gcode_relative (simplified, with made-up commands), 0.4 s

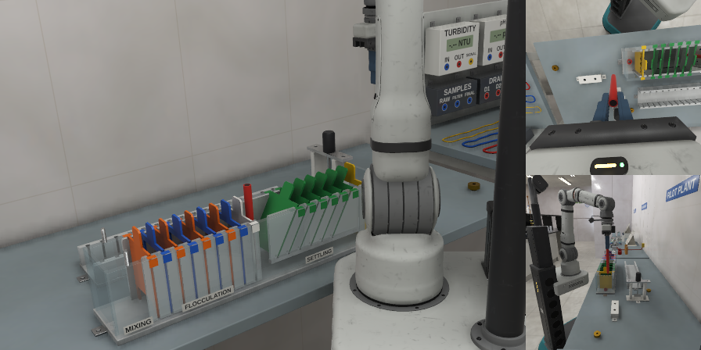R 71 -423 1140, 0 0 -100, 76 65 0, 15. Base. Camera 138 931 1422, 14 -93 -35, -99 -13 -7

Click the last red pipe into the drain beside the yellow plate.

G91 G1 X38.1 Y59.3 Z-32.3 A0.1 B-0.1 C0.5 S0.0
